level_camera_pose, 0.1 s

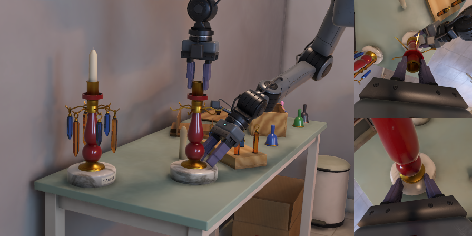R 105 463 1577, -62 74 -28, -41 0 91, 56. L 70 248 1560, 0 100 0, 96 0 -27, 33. Base. Camera 518, 1 22 98, 100 -4 0
R526616644438574472459500591056 L517562640500600500596500473033 B500500500

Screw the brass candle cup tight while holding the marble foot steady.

R526618644439574472459500591056 L518562640499600500574500433028
